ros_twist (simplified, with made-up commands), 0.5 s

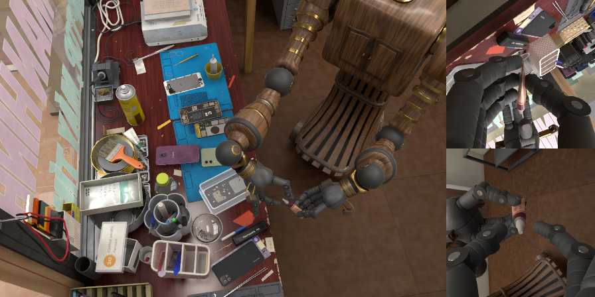R 714 38 157, -12 79 -60, 52 -47 -72, 29, tips 0 -24 145, 23 102 129, 0 22 147, -23 102 129. L 697 102 118, 71 -48 -51, 70 42 57, 2, tips 0 12 144, 23 -7 146, 0 -8 147, -23 -9 147. Camera 1149 166 1317, -36 -29 -89, -60 80 -2

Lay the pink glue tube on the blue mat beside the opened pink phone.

right_twist: {linear: {x: 0.025, y: -0.008, z: 0.015}, angular: {x: 0.37, y: -0.27, z: -0.24}}
right_gripper: {position: 0.029}
right_thumb: {thumb_x: 0.000, thumb_y: 0.000, thumb_z: 0.000}
right_index: {index_x: 0.000, index_y: 0.000, index_z: 0.000}
right_middle: {middle_x: 0.000, middle_y: 0.000, middle_z: 0.000}
right_ring: {ring_x: 0.000, ring_y: 0.000, ring_z: 0.000}
left_twist: {linear: {x: 0.009, y: -0.031, z: 0.021}, angular: {x: -0.24, y: 0.38, z: 0.17}}
left_gripper: {position: 0.000}
left_thumb: {thumb_x: 0.000, thumb_y: 0.000, thumb_z: 0.000}
left_index: {index_x: 0.000, index_y: 0.000, index_z: 0.000}
left_middle: {middle_x: 0.000, middle_y: 0.000, middle_z: 0.000}
left_ring: {ring_x: 0.000, ring_y: 0.000, ring_z: 0.000}
